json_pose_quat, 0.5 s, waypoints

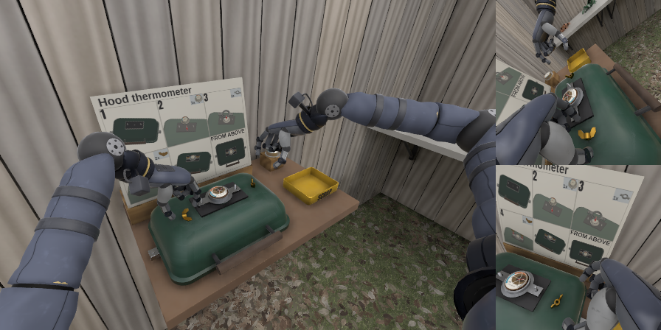R 566 -286 151, 6 45 -89, 99 -13 0, 44, tips 15 7 119, 15 87 120, 6 44 74, -10 40 66, -22 39 60. L 594 -34 98, -1 -8 -100, 2 100 -8, 30, tips 15 -16 125, 15 -77 126, 7 -43 74, -10 -41 66, -21 -40 59. Camera 181 141 486, 62 -58 -53, -67 -74 2
{"right": {"position": [0.566, -0.286, 0.151], "rotation": [0.153, -0.730, -0.643, -0.175], "gripper": 0.044, "thumb": [0.015, 0.007, 0.119], "index": [0.015, 0.087, 0.120], "middle": [0.006, 0.044, 0.074], "ring": [-0.010, 0.040, 0.066], "little": [-0.022, 0.039, 0.060]}, "left": {"position": [0.594, -0.034, 0.098], "rotation": [0.004, -0.011, -0.999, 0.038], "gripper": 0.030, "thumb": [0.015, -0.016, 0.125], "index": [0.015, -0.077, 0.126], "middle": [0.007, -0.043, 0.074], "ring": [-0.010, -0.041, 0.066], "little": [-0.021, -0.040, 0.059]}}

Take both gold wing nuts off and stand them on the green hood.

{"right": {"little": [-0.021, 0.039, 0.060]}, "left": {"position": [0.593, -0.036, 0.102], "rotation": [0.004, 0.172, -0.985, 0.029], "gripper": 0.029, "little": [-0.021, -0.039, 0.060]}}
